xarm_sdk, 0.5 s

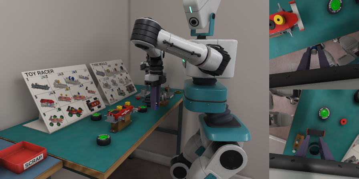R 326 -160 116, 0 0 -100, 100 -5 1, 34. L 282 100 86, 0 -1 -100, -46 -89 1, 24. Base. Camera 230 1056 392, 16 -96 -22, -99 -16 1
right.set_servo_cartesian([326.3, -160.4, 116.0, 179.7, 0.1, 86.9])
right.set_gripper_position(224)
left.set_servo_cartesian([282.0, 99.9, 86.3, 179.7, -0.1, -27.6])
left.set_gripper_position(158)
base.move(0.0, 0.0, 0.0)

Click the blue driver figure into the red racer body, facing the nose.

right.set_servo_cartesian([326.2, -160.4, 116.0, 179.7, 0.1, 86.9])
left.set_servo_cartesian([315.5, 124.7, 109.9, 179.8, 0.0, 13.8])
left.set_gripper_position(5)
